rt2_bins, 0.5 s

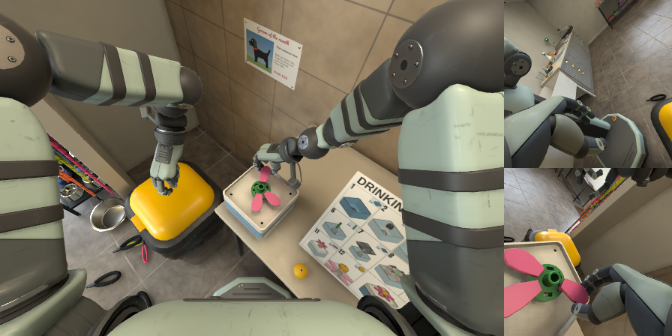R 466 -43 160, 4 0 -100, 48 88 2, 24, tips 12 21 104, 20 59 105, 5 57 105, -8 36 48. L 388 200 230, 1 0 -100, 96 -28 1, 34, tips 12 -16 105, 20 -63 105, 6 -63 105, -9 -34 55. Base. Head 0 57. Camera 125 0 700, 54 0 -84, 0 -100 0

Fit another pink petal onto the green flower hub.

0 128 127 126 128 128 128 225 128 128 128 128 128 128 128 128 128 128 128 128 128 128 128 128 128 128 147 128 128 128 128 128 128 128 128 128 128 128 128 128 128 128 128 128
